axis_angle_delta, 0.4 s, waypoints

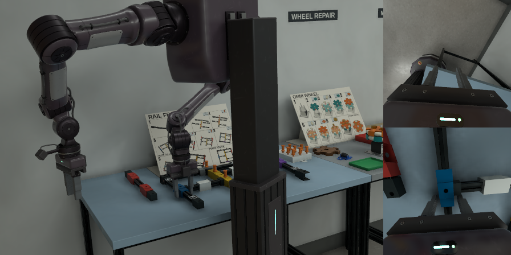R 248 -47 18, 0 0 -100, -42 -91 0, 49. L 300 395 151, 0 0 -100, 98 -17 0, 44. Base. Camera -786 1098 602, 63 -74 -21, -77 -64 -6

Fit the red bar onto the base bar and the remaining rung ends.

right position: 0.7 0.0 3.8; rotation: -0.23 0.15 -0.96 0.1; gripper: 5.0
left position: 0.0 0.0 0.0
base: 0.0 0.0 0.0
